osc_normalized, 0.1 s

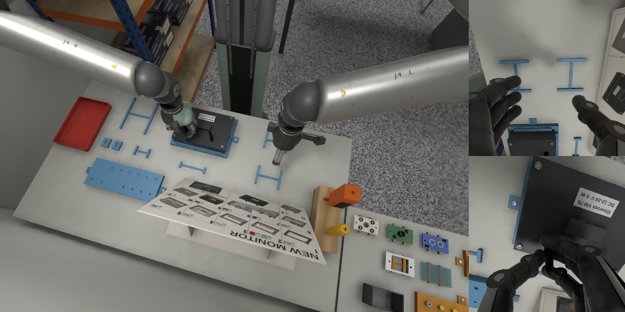R 325 -99 85, 0 0 -100, -37 93 0, 6, tips 0 -9 144, 23 1 143, 0 14 147, -23 -2 143. L 330 225 130, -1 0 -100, 99 -11 -1, 69, tips 0 44 145, 23 -43 147, 0 -43 147, -23 -43 147. Base. Camera 621 170 789, -33 -11 -94, -26 96 -2

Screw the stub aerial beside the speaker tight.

[0.000, 0.000, 0.000, 0.000, 0.000, 0.084, 1.00, 0.000, 0.000, 0.000, 0.000, 0.000, 0.000, 0.000, 0.000, 0.000, 0.000, 0.000, 0.000, 0.000, 0.000, 0.000, 0.000, 0.000, 0.000, -0.10, 0.000, 0.000, 0.000, 0.000, 0.000, 0.000, 0.000, 0.000, 0.000, 0.000, 0.000, 0.000, 0.000, 0.000, 0.000]
